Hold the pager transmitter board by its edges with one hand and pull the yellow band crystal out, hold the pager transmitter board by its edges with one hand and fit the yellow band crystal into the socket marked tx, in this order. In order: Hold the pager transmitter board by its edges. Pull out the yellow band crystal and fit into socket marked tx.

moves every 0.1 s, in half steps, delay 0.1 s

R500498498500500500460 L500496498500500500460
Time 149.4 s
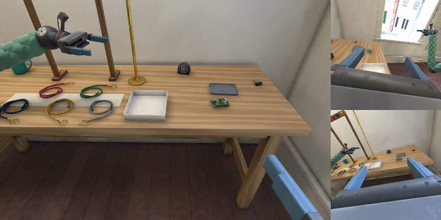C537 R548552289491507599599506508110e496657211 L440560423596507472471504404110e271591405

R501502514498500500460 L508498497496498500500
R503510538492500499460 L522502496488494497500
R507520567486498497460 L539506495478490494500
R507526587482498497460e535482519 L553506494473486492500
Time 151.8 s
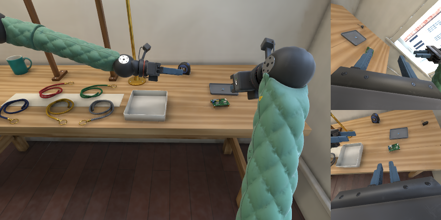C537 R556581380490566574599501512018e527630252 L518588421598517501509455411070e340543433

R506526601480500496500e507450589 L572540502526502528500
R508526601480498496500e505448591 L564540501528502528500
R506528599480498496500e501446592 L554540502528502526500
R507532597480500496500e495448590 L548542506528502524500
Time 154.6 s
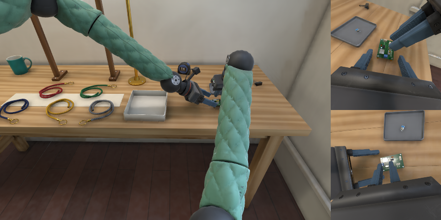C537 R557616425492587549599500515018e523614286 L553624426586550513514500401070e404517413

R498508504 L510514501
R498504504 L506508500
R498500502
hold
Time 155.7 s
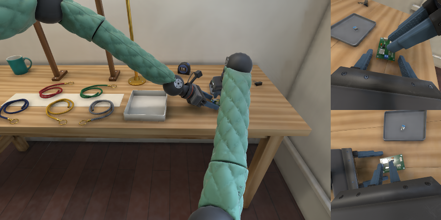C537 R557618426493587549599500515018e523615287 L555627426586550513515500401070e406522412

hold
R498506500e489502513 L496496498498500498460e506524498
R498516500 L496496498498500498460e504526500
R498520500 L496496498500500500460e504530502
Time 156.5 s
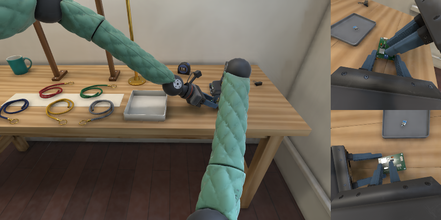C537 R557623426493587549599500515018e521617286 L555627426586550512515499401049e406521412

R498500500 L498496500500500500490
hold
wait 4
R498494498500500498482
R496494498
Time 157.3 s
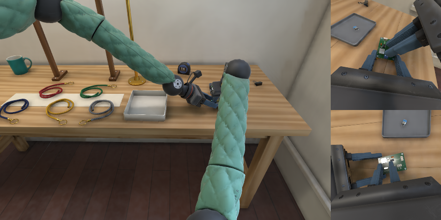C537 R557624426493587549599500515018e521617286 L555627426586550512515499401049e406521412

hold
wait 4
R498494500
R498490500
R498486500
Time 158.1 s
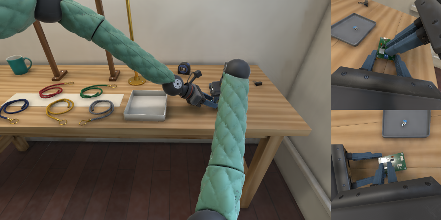C537 R557624426493587549599499515010e521617286 L555627426586550512515499401049e406521412

R498484500
R496482500
R496482498
hold
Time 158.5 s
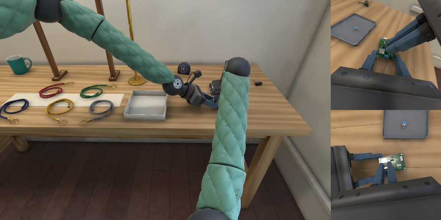C537 R557621426493587549599499515010e522617286 L555627426586550512515499401049e406521412

hold
hold
hold
R514496503
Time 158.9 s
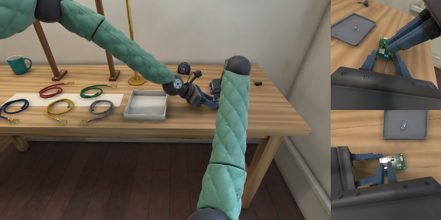C537 R557621426493587549599499515010e522616286 L555627426586550512515499401049e406521412

R530496504
R538494505
R532496504
R524498504
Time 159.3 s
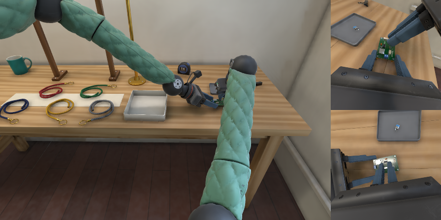C537 R564620427493587549599500515010e524613288 L555627426586550512515499401049e406521412

R514502501500500500500
R506500500
hold
R498496500
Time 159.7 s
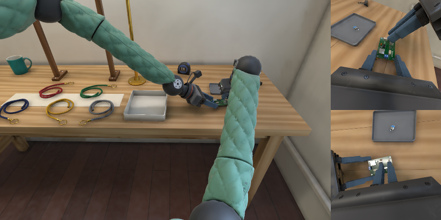C537 R566621427493587549599500515010e524612288 L555627426586550512515499401049e406521412

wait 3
R498498498
R498500498
hold
R496502500
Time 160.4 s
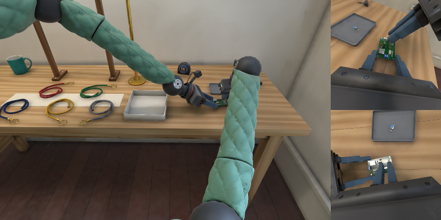C537 R566622427493587549599500515010e524612288 L555627426586550512515500401049e406521412

R496504500
R498506500
R498506500
R498508500
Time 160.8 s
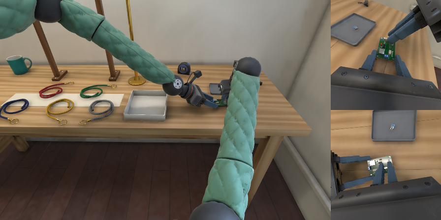C537 R566623427493587550599500515010e524612288 L555627426586550513515500401049e406521412

R498510500500500500500
hold
R498508500
hold
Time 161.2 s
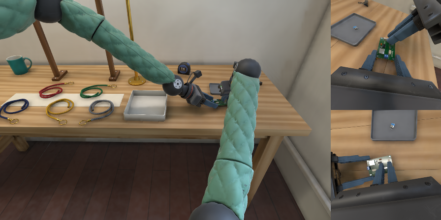C537 R566624427493586550599500515010e524613288 L555627426586550513515500401049e406521412

hold
R498500500
R498498500e491496517
R498496500
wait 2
R496494500500500500510
R496494500500500500508
hold
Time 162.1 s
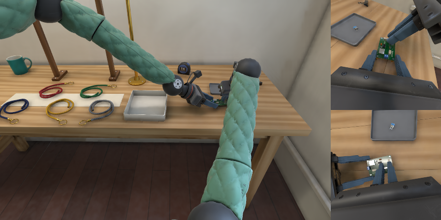C537 R566624427492587549599500515010e523613288 L555627426586550513515499401049e406521412

hold
hold
hold
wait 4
R498484498 L498496498500500500531
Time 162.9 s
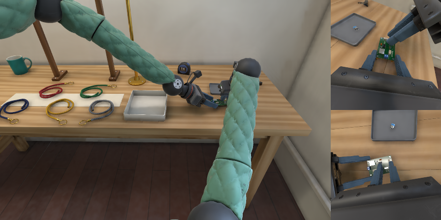C537 R566623427492587549599500515018e523613288 L555627426586550512515499401049e406521412

R498470498
R498454498
R498448496 L496494500
R501440488 L488486499
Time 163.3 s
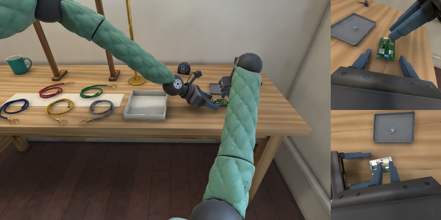C537 R566617427493587550599500515018e524611289 L555627426586550512515499401080e406521412

R502434480e507480509 L480476496
R500430474e508482507 L472466494
R498432476e510480507 L466460493
R500436476e512478505 L460450495
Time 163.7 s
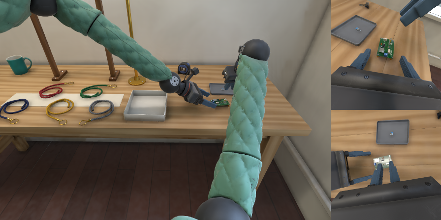C537 R567603422493586550599500515018e528607288 L550622425586550513515500401080e402514413

R500446480 L456446493
R501456484 L454444494
R501466486 L456450493
R499480492 L464458495
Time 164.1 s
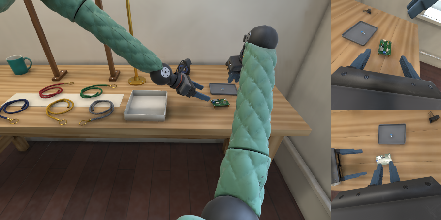C537 R567595419493587550599500515018e530605287 L542612424586550513515500401080e397505414

L472466496
L484478497
R498496500
hold
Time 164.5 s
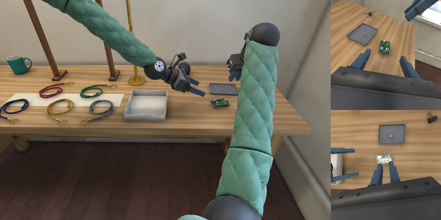C537 R567593418493587549599500515018e531604287 L537607423586550512515499401080e391498414

hold
hold
hold
hold
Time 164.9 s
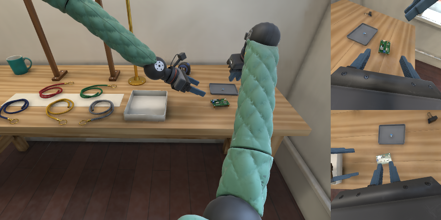C537 R567593418493587549599500515018e531604287 L537607423586550512515499401080e391498414

hold
hold
hold
hold
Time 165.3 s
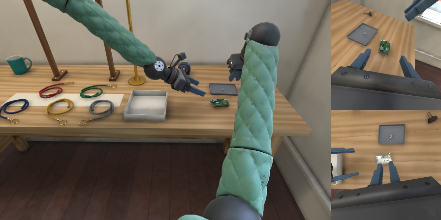C537 R567593418493587549599500515018e531604287 L537607423586550512515499401080e391498414

done
